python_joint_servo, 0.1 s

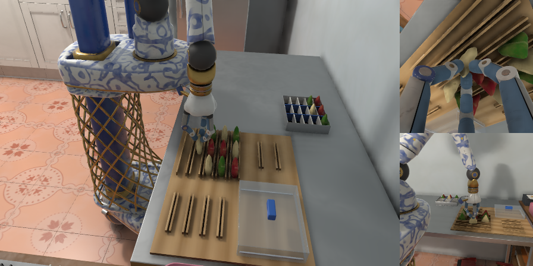R joints 47 36 -10 125 16 20 -90, 266 -310 72, 0 -1 -100, 94 34 0, 9, tips 0 -13 147, 10 7 146, -11 6 146. Torso joints 580. Base. Camera 354 -1044 629, -10 80 -60, 99 13 2
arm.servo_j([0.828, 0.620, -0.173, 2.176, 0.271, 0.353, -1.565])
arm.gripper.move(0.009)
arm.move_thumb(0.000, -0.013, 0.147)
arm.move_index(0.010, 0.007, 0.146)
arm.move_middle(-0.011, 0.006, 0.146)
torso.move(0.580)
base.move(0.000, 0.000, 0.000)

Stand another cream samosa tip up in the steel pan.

arm.servo_j([0.754, 0.517, -0.239, 2.178, 0.248, 0.460, -1.527])
arm.gripper.move(0.000)
arm.move_thumb(0.000, -0.009, 0.145)
arm.move_index(0.006, 0.003, 0.144)
arm.move_middle(-0.008, 0.004, 0.144)
